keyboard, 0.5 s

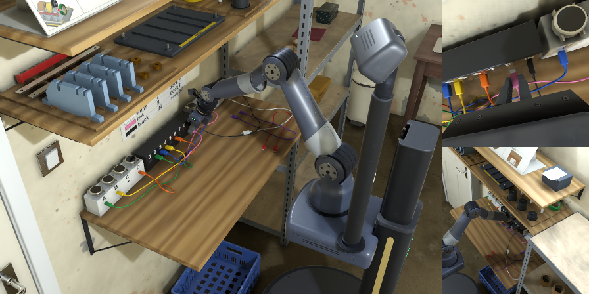R -129 1112 1591, -39 89 22, 50 0 87, 16. Base. Camera 2085, -1 60 80, 100 1 0

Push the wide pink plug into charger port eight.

> a3 f2 x16
